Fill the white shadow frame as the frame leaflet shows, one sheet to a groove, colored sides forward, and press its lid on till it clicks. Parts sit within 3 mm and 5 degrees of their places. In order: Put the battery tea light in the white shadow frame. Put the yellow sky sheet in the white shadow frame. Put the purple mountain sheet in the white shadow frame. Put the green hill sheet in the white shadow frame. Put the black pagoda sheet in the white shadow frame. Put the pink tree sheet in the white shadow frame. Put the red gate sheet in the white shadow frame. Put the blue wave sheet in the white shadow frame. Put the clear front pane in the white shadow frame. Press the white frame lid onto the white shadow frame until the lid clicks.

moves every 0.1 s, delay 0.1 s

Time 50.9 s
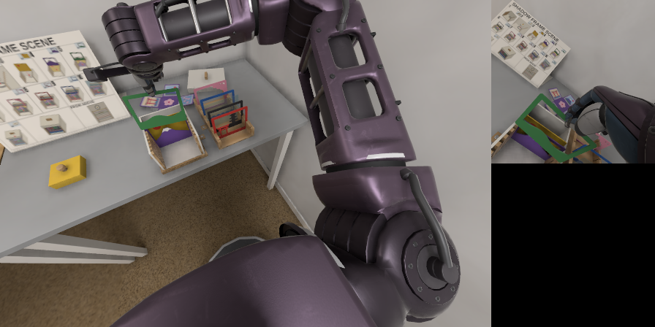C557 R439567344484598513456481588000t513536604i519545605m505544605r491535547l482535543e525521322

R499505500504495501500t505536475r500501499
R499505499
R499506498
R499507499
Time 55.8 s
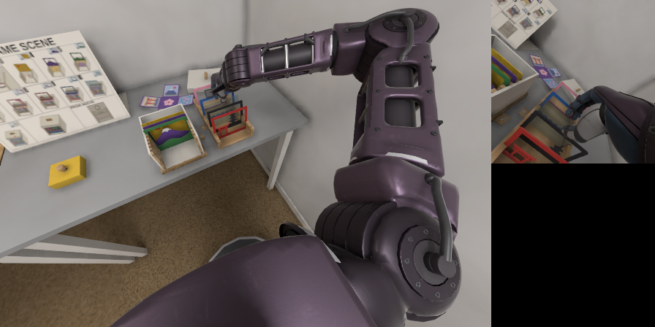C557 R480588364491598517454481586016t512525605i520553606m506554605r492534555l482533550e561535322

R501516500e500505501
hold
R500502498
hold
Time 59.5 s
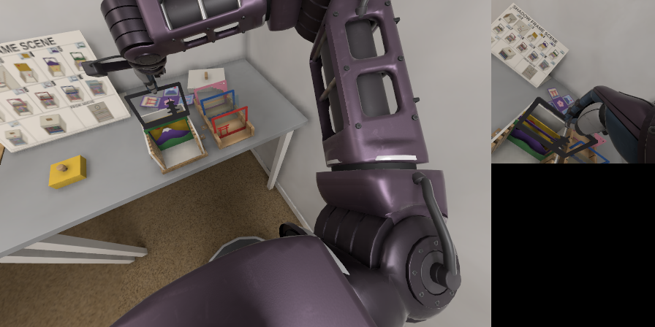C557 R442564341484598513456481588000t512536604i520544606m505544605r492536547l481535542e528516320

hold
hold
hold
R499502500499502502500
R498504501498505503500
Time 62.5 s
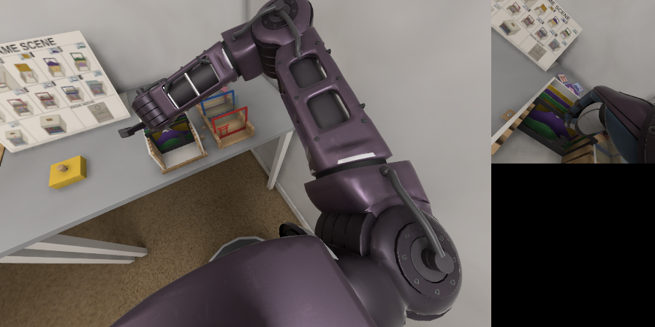C557 R439595340490598516460481589000t512536604i520543606m505544605r492536547l481535542e515531324

Rt506530482i495481489m498485491
Rt502511496i498493498m499495498
Rt500499500i500501500m500501500
Rt500497500i500503500m500503500
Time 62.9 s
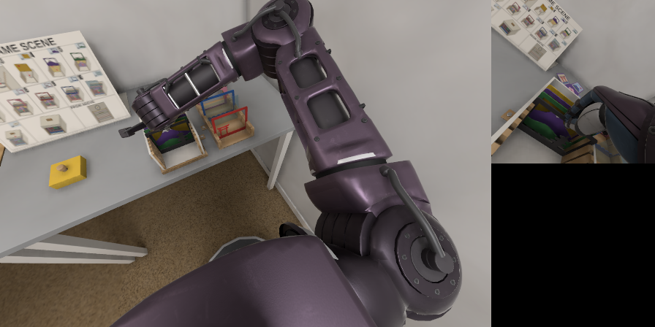C557 R439595340489598516460481589000t512535604i520544606m505545605r492536547l481535542e516531324

Rt500496499i500507500m500505499
R500500498t500492500i500510500m500510500r500499501l500499503
Ri501513499m500512501r500499505
Ri500505499m500511502r500499504l501498505
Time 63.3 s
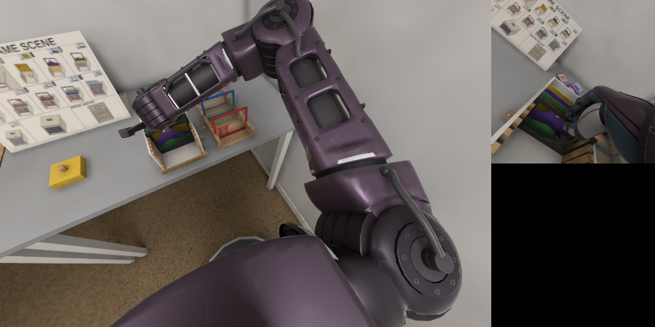C557 R439595340490598516460481589008t512529604i519550606m505549603r492535547l481535544e516531324

Rt501498500m500510502r500499506l500499502
Ri500501500l501498503
Rm500508502r500500504
R499500501i501501500m500508503r500500502
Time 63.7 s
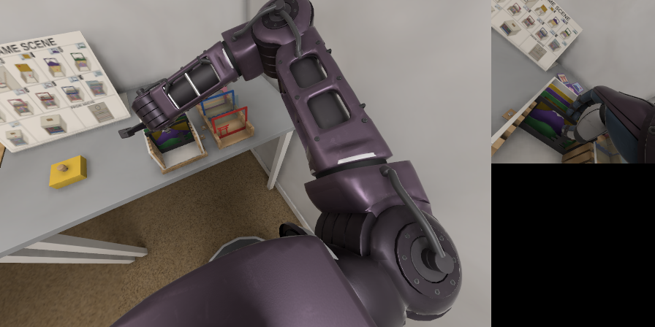C557 R439594340489598516460481589015t513525604i520553605m505553603r492534554l482532548e516531324

R500498500m500509503l500500501
R500493499
R501487499m500508503
R504476505i500499500l500501501
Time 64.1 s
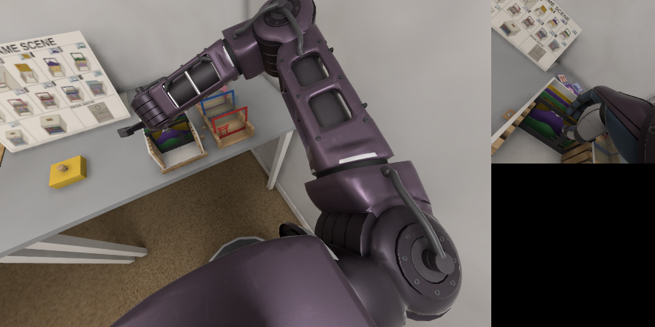C557 R439593339490598516460481589018t513525604i520554605m505559606r492534555l482532549e516530324

R508470513m500495500
R514477528500499500500m500492498e523489501
R519490542500498499500m500492498e526497503
R523500551e526505505
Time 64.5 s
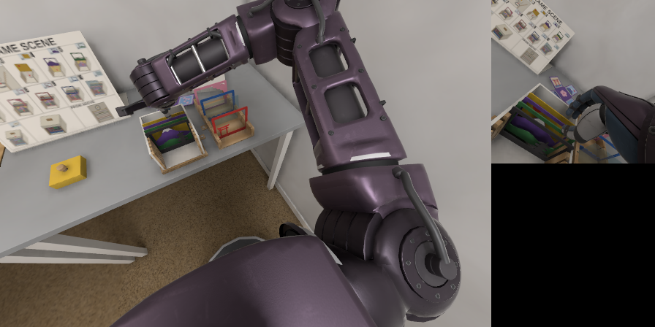C557 R443584347490598516459481589016t513525604i520553605m505556606r492534555l482533550e522526324

R523502552e523508505
R523503551501499500500e520510505
R523502551501498499500e516510504
R524502552e512512504
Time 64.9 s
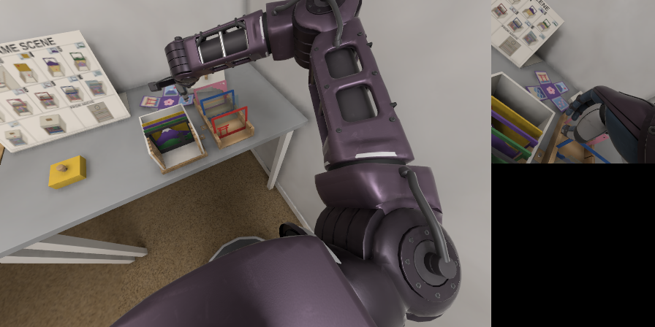C557 R453585367490598516457481588015t513525604i520553605m505553605r492534555l482533550e531528325

R523502552501499499500e508512503
R523502552501499500500e503513503
R522505550501499500500
R518513539501499500500
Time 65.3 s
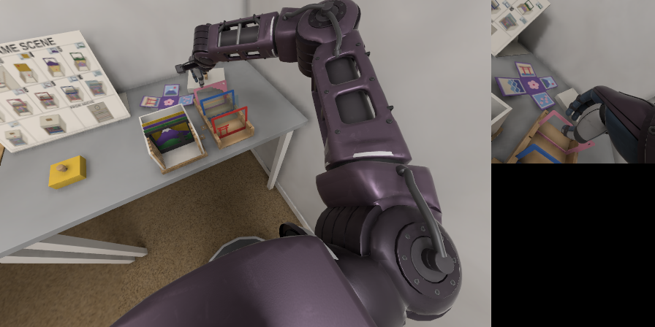C557 R462586388491598516455482587015t513525604i520553605m505553605r492534555l482533550e534532326

R511523526
R505526512
R501521504501500500500
R499511499
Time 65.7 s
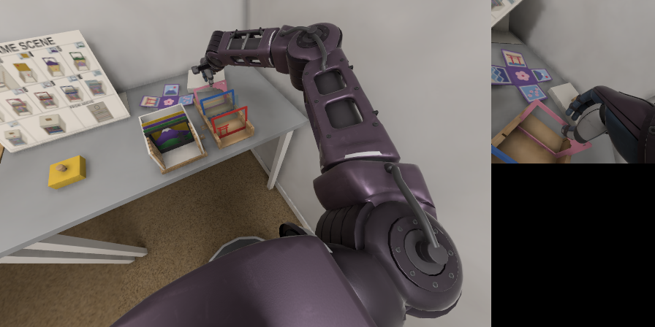C557 R467594398491598516454482587015t513525604i520553605m505553605r492534555l482533550e532540328

R499504498
hold
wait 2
Rt500504500i500496500m500496500
hold
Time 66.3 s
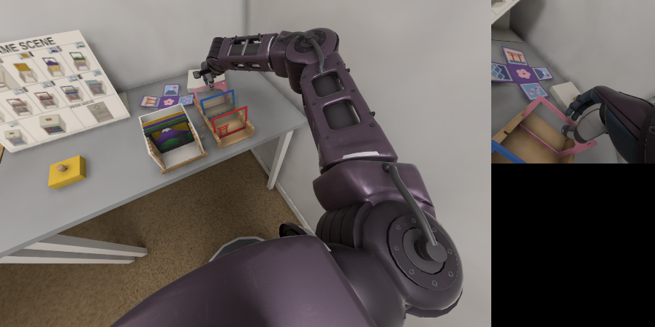C557 R466596398491598517454481587015t513525604i520553605m505553605r492534555l482533550e532542328

Rt500504500i500495500m500495500
Rt500504500i499495500m500495500
Rt500504500i500495500m500495500
Rt500504500i500495500m500495500
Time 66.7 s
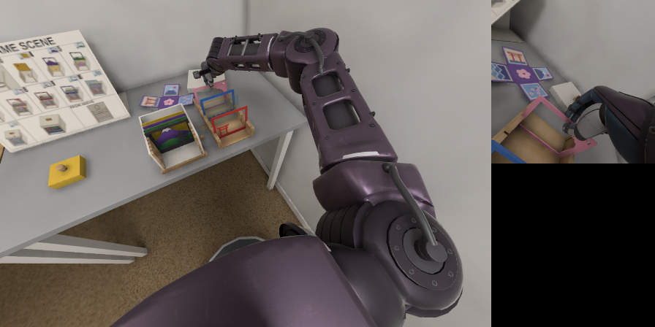C557 R466596398491598517454481587007t513529604i520549605m505549605r492534555l482533550e532542328

Rt500504500i500495500m500495500
Rt500501500i499499500m500500499
Rt502517493i497492496m500493495r500500499l500500499
Rt504531482i495485491m499486490r500500498l500500498
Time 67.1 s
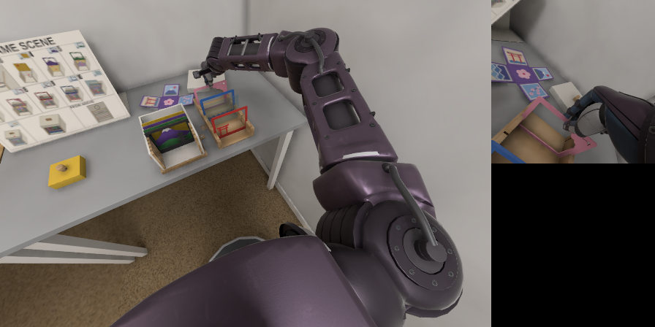C557 R466596398491598517454481587000t513532605i521544606m505544606r492534555l482533550e532542328

Rt506539472i495480487m498481487l501500498
Rt506537473m498482488r500500498l501501498
Rt506537474i492479488m498480488r500500498l501501498
Rt506536475m498480487r500500498
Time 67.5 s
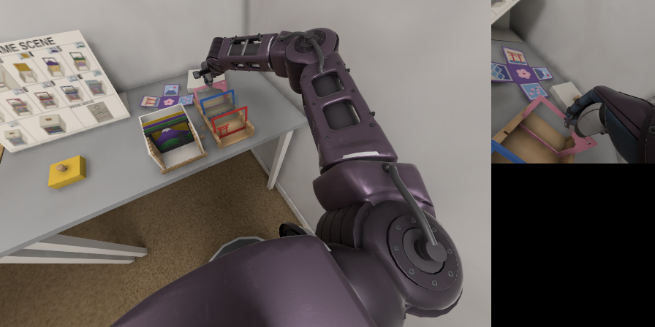C557 R466596398491598517454481587000t513536603i520544605m505544604r492534553l482533548e532542328

R500494498i494478488r500500498l500500498
R500485498
R500474499r500500498l500500498
R499466499e501482497
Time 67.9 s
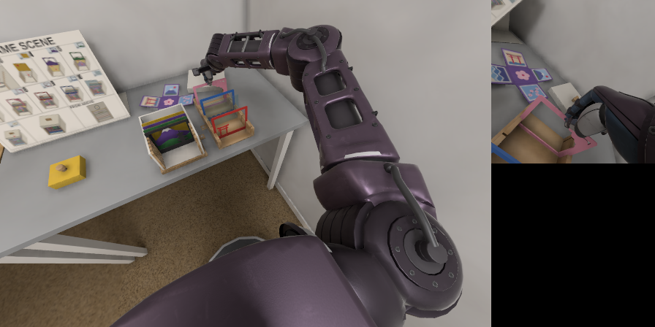C557 R467593397491598517454481587000t513536603i520543605m505544605r492534551l482534545e532541328

R499456499i494478487r499500498l500500498e500477496
R499448498e500475495
R497445493e501475494
R494446484r500501499l500501499e503473492
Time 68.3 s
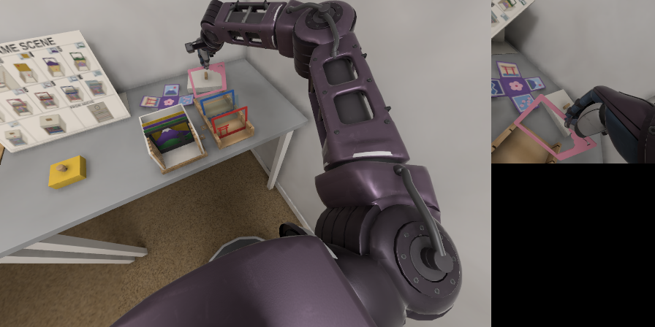C557 R466579398491598517454481587000t513536603i520544605m505544605r492534549l482534544e533533326

R489458470499500501500e506473492
R484475457
R481490448499500502500
R479497445499500502500
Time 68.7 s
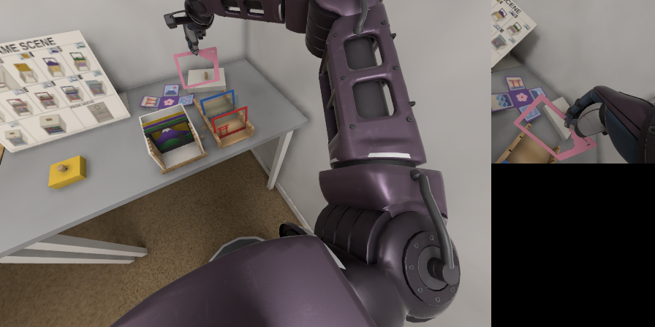C557 R463562388490598516455481587000t513536603i520543605m505544605r492534548l482535543e535523323

R479499444498500502500r500501499
R478500444498500502500e497485493
R478500444e493484492
R478500443499499502500e489485492
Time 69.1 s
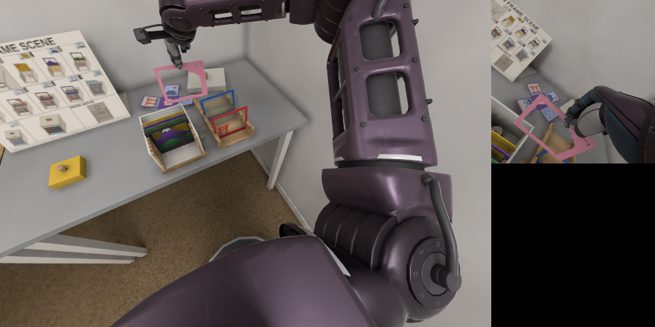C557 R453562364487598515456481587000t513536603i520543605m505544605r492535547l482535543e536517321

R479500443498499502500
R479500445498500502500
R482506453
R487515468
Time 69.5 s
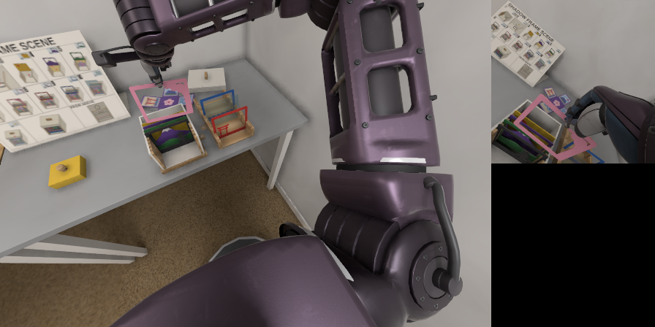C557 R445562343484598514456481588000t513536603i520543605m505544605r492535547l482535543e531511318

R494517483499500500500
R498510494
R499503498
hold
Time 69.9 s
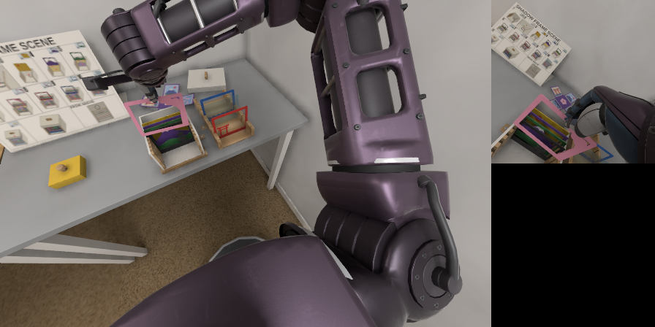C557 R443567337484598513456481588000t513536603i520544605m505544605r492535547l482535543e526512318

hold
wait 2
R499502500503499500500
R497505501505499499500
R497506500e494499499
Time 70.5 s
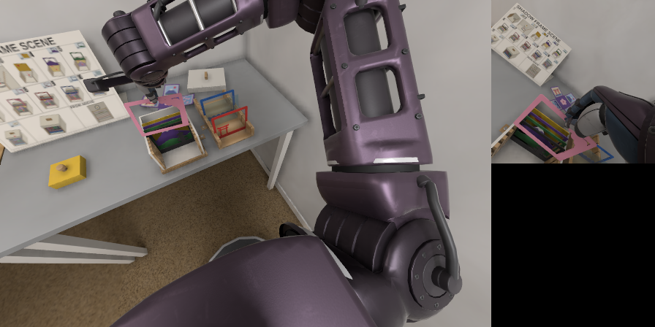C557 R442567338484598515455480587000t513536603i520544605m505544605r492535547l482535543e526512318

R498506499502500499500
R500506499
R500508499
R501507500
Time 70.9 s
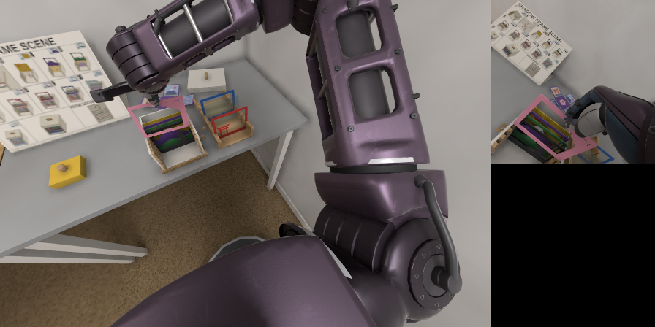C557 R442570338485597517455478587000t513536603i520544605m505544605r492535547l482535543e524513318

R502507500
R501508499501500499500t506536476m498480486r500501500
R499511498
R498508498
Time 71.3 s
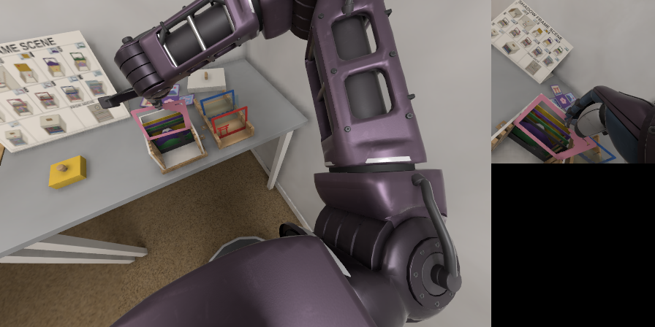C557 R443574338485597518455478586000t513536603i520543605m505544605r492536547l482535543e524514319

hold
R499500499
hold
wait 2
R496512497502500496500
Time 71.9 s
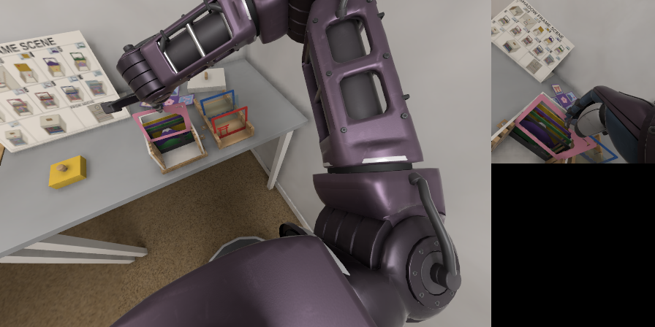C557 R442575338486597518455478586000t513535603i520543605m505543605r492536547l482535543e523516319

R493525495504500493500
R493537495504500494500e476515501
R496541496502500497500e483519504
R499536498e488520505
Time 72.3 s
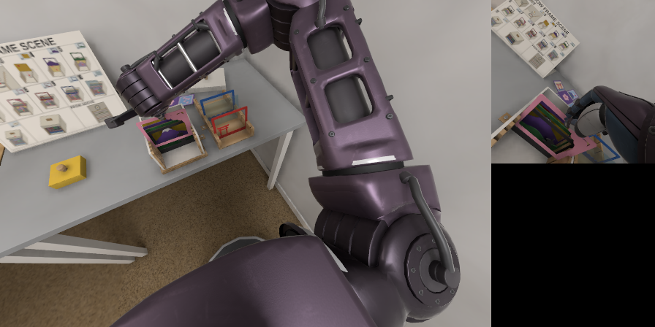C557 R441583337492597521453477586000t513535603i520543605m505543605r492536547l482535543e517519320

R500526499e492516504
R500513499
R500505498
hold
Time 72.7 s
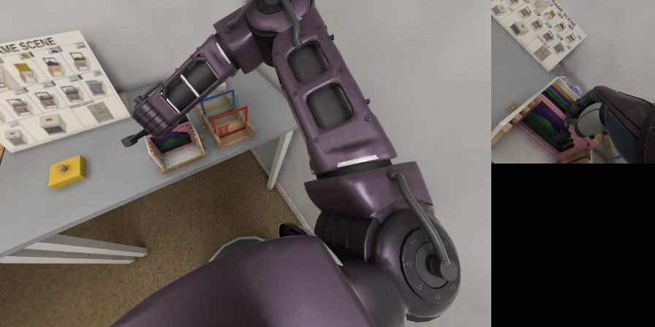C557 R440594337493597521453478585000t513535603i520543605m505543605r492536547l482535543e514525321

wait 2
Rt502520491i497488494m499489494
Rt500501500i500499500m500499500
Rt500498500i500502500m500502500
Rt500497500i499504500m500504500
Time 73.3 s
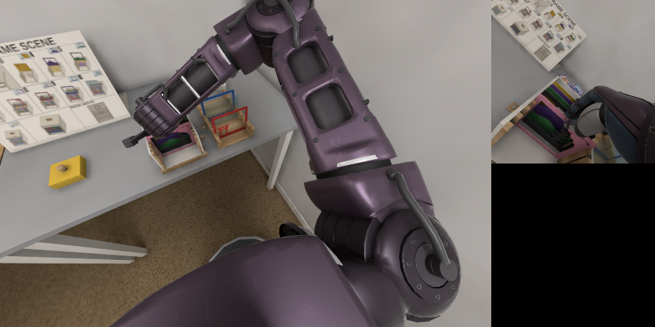C557 R441595337493597521453478585000t513534604i521544606m506544605r492536547l482535543e514525321

Rt500493499i499509499m500508499r500500501l500500501
Rt500491500i500510499m500510500r500497503l500499504
Rt500494501i500506500m499510501r500498505
Rm499509502r500499503
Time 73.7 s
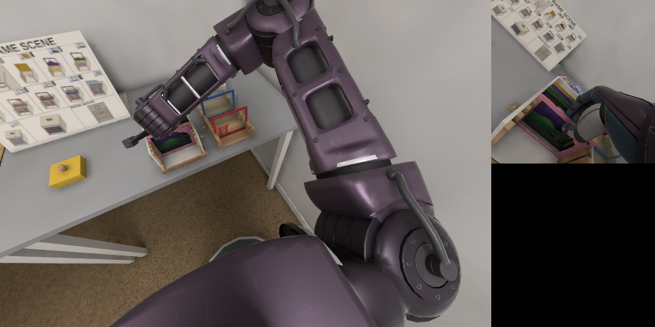C557 R441595337493597521453478585011t513526604i520551604m505550603r492534549l482534545e513525322

Ri500503501m500508502r500500502l501498503
R499499500r500500502l501499503
R500496499i501503501m500508503
R500490498i501503501m500507503r500500502
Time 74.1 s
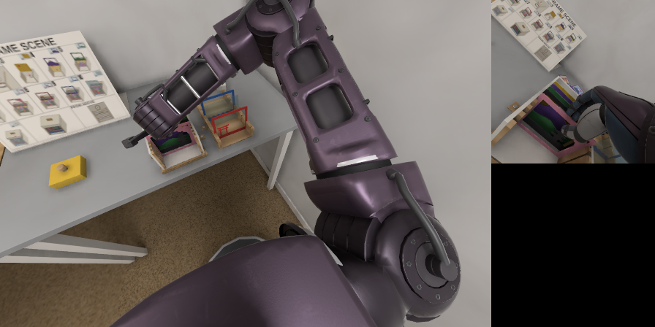C557 R441594336493597521453478585015t513525605i519552605m505552603r492534552l482532548e513525322

R504481500i501502501r500500502l500500501
R511471502i500499500m501500501
R523473508m501495500r500500502
R536484515499500500500m500495499e542489503
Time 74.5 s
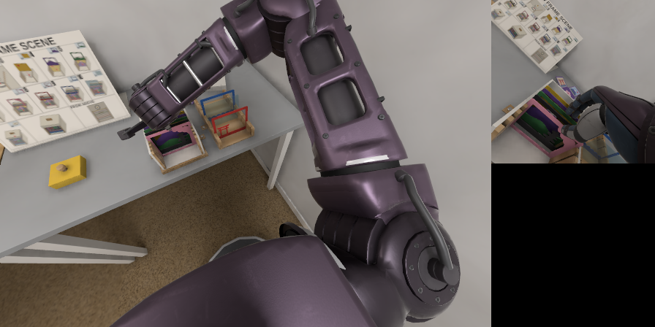C557 R444586337493597522453477585018t513525605i520554606m505558606r492534555l482533550e517521321

R546497522498500500500m500496499e549496504
R550502525e555502504
R551503525498500500500e556506501
R550503524e557514500
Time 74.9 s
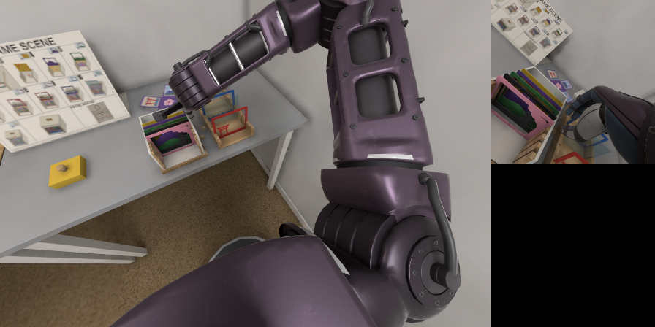C557 R461585345492598520453479586016t513525605i520554606m505554606r492534556l482533550e535519322

R549503523499501501500e557519497
R550503524499501501500e556520493
R543510521e547525493
R531520515499500500500e531526496
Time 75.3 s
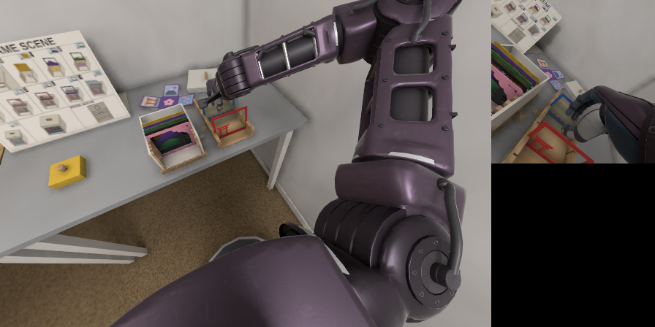C557 R481586355491598518454480587016t513525605i520554606m506553606r492534556l482533550e558525320

R517526508
R506524503
R501516500
R499508498
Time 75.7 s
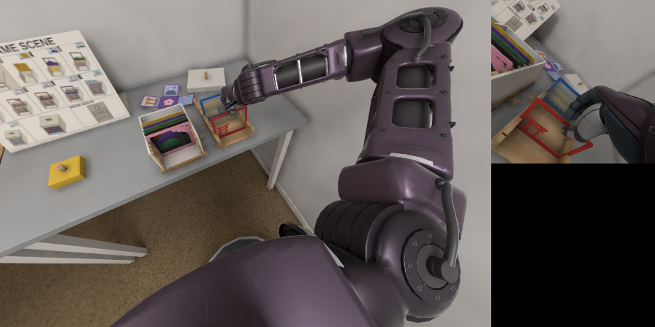C557 R487595358491598517454481587016t513525605i520554606m506553606r492534556l482533550e566533320

hold
hold
hold
Rt500506500i500494500m500494500
hold
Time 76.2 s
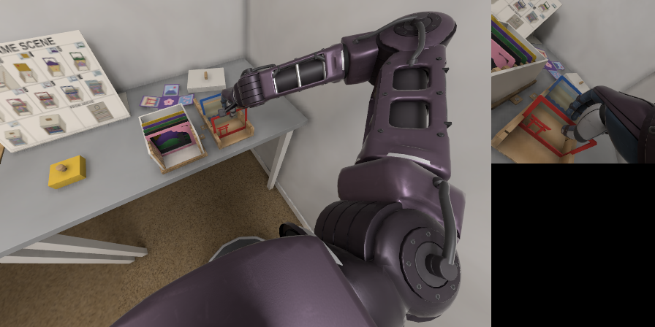C557 R487596358491598517454481587015t513525605i520554606m506553606r492534556l482533550e565535320

Rt500506500i500494500m500494500
Rt500506500i500493500m500494500
Rt500506500i500494500m500494500
Rt500504499i499496499m500498499
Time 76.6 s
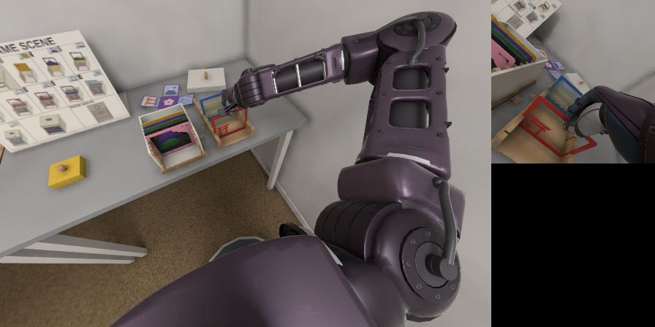C557 R487596358491598517454481587001t513532605i521546606m506546606r492534556l482533550e565534320

Rt502517493i497491496m499492495r500500499l500500499
R500500499t504532481i495484491m498485489r500500497l500500498
R500495499t507540471i494479487m498480486l501500498
R500487499m498481487l501500498
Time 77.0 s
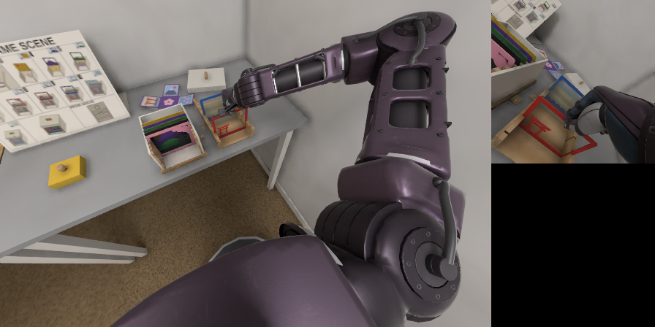C557 R487596358491598517454481587000t513535604i520544606m505544605r492534554l482533549e565534320

R499476499t506538473i493478488m498479487r500500498l501501498
R499468499r500500498l500500498
R499459499i493477487m498479486r500500498l500500498
R499451499e504474490
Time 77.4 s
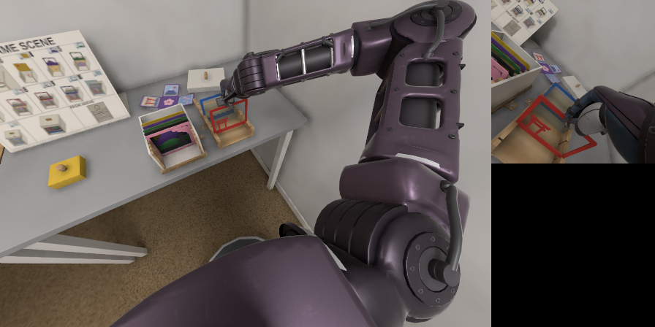C557 R487587358491598517454481587000t513536604i521544606m505544605r492534552l483533546e567531319

R496447497r500500498l500500498e500470489
R490447493
R479457487499500501500
R465471480r499501498l500501499
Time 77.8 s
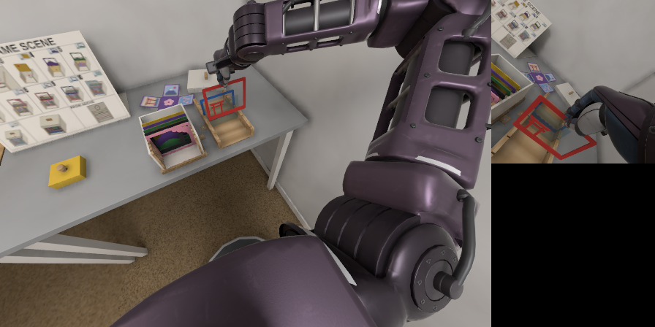C557 R485567357491598517454481587000t513536604i520544606m505544605r492534549l482533544e567521315

R456486475499500502500
R451495472499500502500e458484506
R451499471498500503500e456486504
R450500470498500503500e453488502
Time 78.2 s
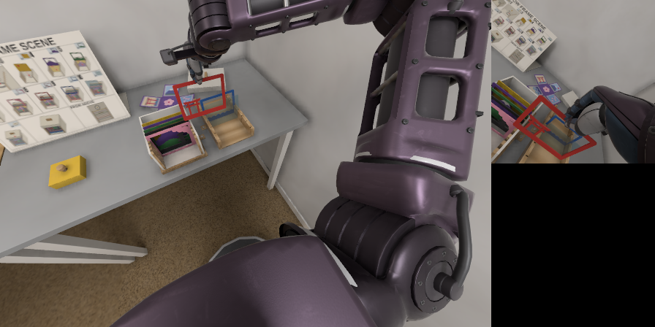C557 R468562347488598515455481587000t513536604i520544606m505544605r491534548l482534543e554514316

R452500471499500503500e454492501
R452501471499500503500e453494499
R460506476e460498499
R473515484499500502500e471504501
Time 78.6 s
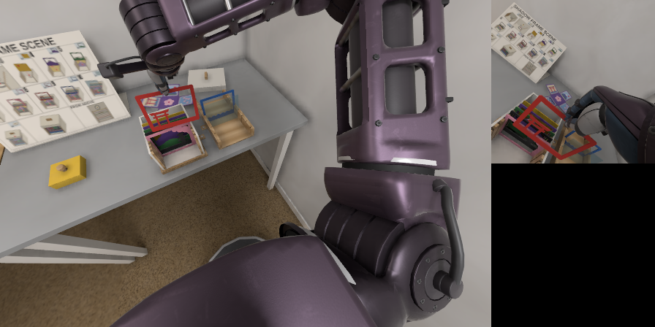C557 R449562336485598513455481587000t513536604i520544606m505544605r491534548l482534543e536510317

R487517492e485507503
R496510496e494506503
Re499502501
hold
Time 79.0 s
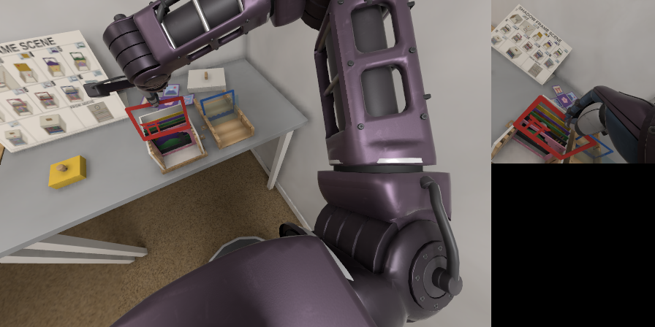C557 R444567333483598513456481588000t513536604i520544606m505544605r491534548l482534543e528511318

hold
R498502500503502499500
R497504501505503499500m498478485r500501499l500501499
R496506500504503499500
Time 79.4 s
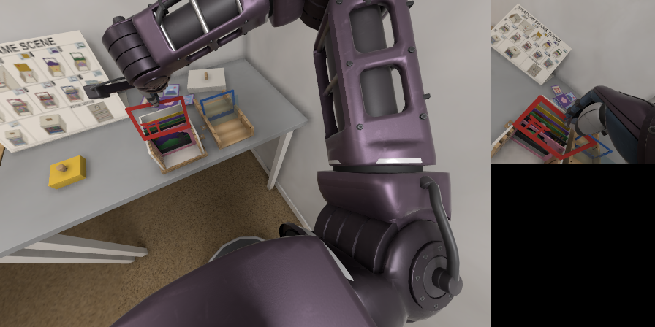C557 R444567334484598515457480588000t513536604i520544606m505544605r491535548l482534543e527511318

R498506499
R499506499501500500500
R500507499
R501507500
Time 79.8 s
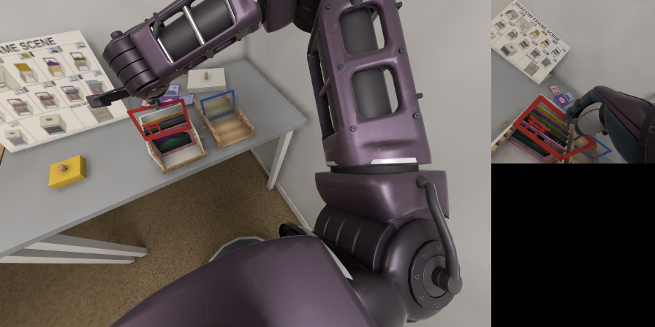C557 R444570334485597518458477588000t513536604i520544606m505544605r491535547l482535543e525512318

R502507500
R501509500500500499500
R499511498501500498500
R498509498
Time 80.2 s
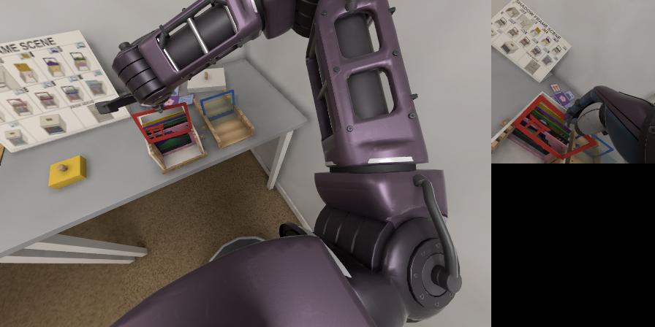C557 R444573335485597518458477588000t513536604i520544606m505544605r491535547l482535543e524514319

hold
hold
hold
R496512497502500496500
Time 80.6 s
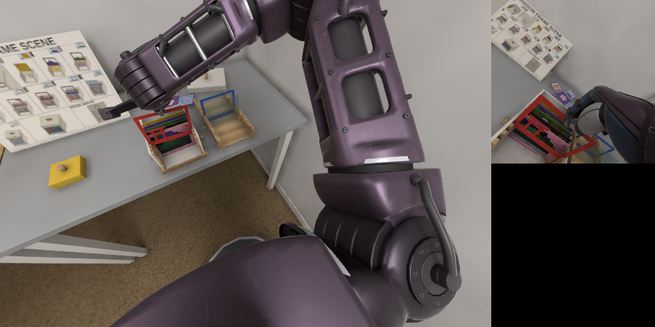C557 R444575334486597519458477588000t513536604i520544606m505544605r491535547l482535543e523515319

R492525495504500493500e476507498
R492537495504500494500e474515501
R496540496e481520504
R500535498
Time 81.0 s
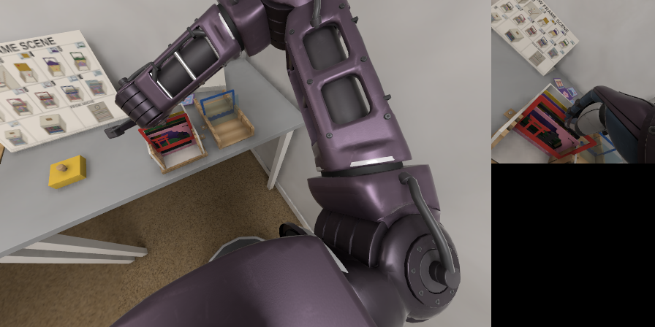C557 R442585334493597523456477587000t513536604i520544606m505544605r491535547l482535543e516518319

R500526499
R499514499
hold
hold
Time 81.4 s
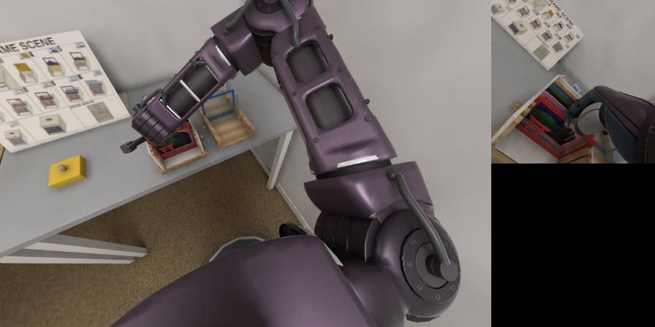C557 R442594333493597523456477587000t513536604i520544606m505544605r491535547l482535543e513524321

Rt506537474m498478484r500501500
hold
Rt503521490i497488495m499488493
Rt501500500i500500501m500499500r500499500
Rt500498500i500502500m500502500r500499500
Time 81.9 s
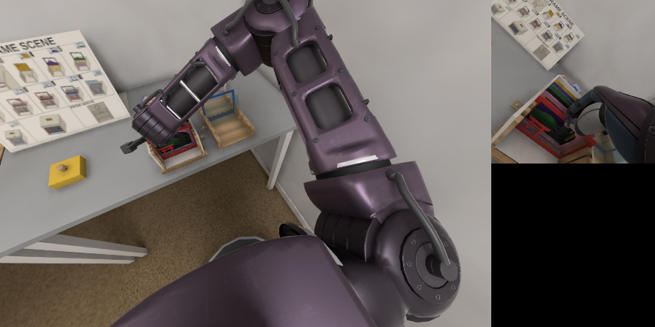C557 R442594333493597523456476587000t513535604i522544606m506544606r492536547l482535543e513525321

R500500498t500497500i499505500m500504500
Rt500492499i500510499m500509499r500500501l500500501
Rt500491500i500511499m500510500r500500503l500499503
Rt500494500i499511499m499510500r500499503l501498504
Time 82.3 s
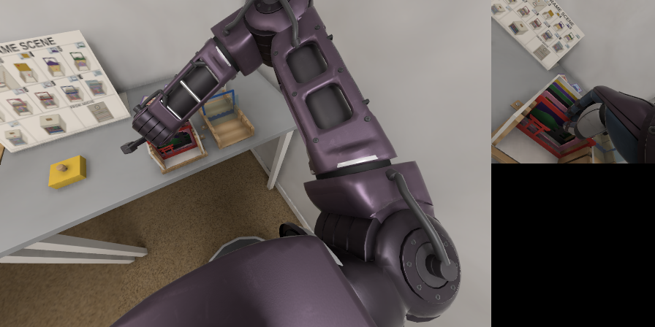C557 R442594333493597523456476587006t513530604i521549607m505549604r492535548l482535543e513525321

Ri499504499r500499506l501499505
R499499501i500503500m500507501r500499504l500499502
R500499500r500500504l500500501
R500495499l500500501
